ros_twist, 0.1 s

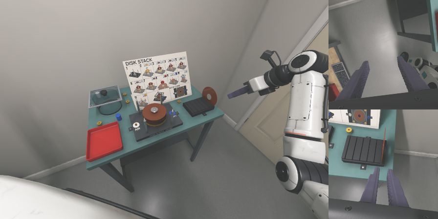R 663 -203 1031, 46 35 -82, 61 -80 0, 18. L 132 665 1097, 4 -8 -100, 52 -85 9, 65. Base. Head 15 45. Camera 149 20 1369, 69 18 -71, 25 -97 0

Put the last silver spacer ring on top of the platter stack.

right_twist: {linear: {x: 0.000, y: 0.000, z: 0.000}, angular: {x: 0.00, y: 0.00, z: 0.00}}
right_gripper: {position: 0.018}
left_twist: {linear: {x: 0.040, y: 0.041, z: 0.092}, angular: {x: 0.12, y: 0.06, z: 0.04}}
left_gripper: {position: 0.065}
cmd_vel: {linear: {x: 0.000, y: 0.000}, angular: {z: 0.00}}
head: {pan: 0.00, tilt: 0.00}
